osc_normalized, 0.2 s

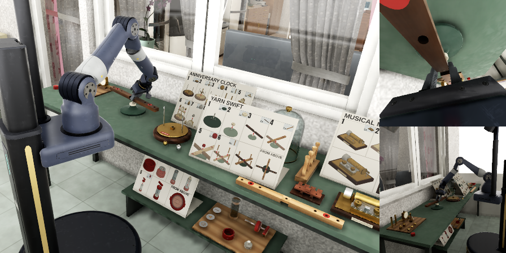R 518 360 822, -8 60 -79, -99 -14 0, 29. Base. Camera -376 -1190 1529, 58 68 -44, 78 -62 6

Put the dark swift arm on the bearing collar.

[0.001, 0.005, 0.027, 0.000, 0.000, 0.000, 0.65, 0.000, 0.000, 0.000]
